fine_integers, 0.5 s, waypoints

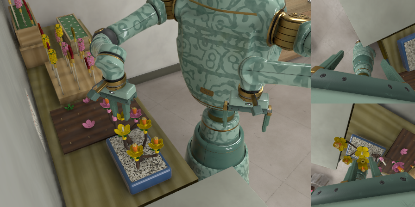R 517 -103 307, -2 0 -100, 17 -99 0, 33. L 294 222 261, 0 0 -100, 41 -91 -1, 110. Base. Camera 1011 473 949, -59 -51 -63, -62 79 -6
51670,-10258,30669,31293,2708,-274,3334,29423,22219,26072,-30670,-6572,14,11000,0,0,0

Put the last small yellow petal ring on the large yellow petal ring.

53028,-10131,29661,31363,2780,-157,3069,29391,22175,26102,-30676,-6575,16,11000,28,10,-4
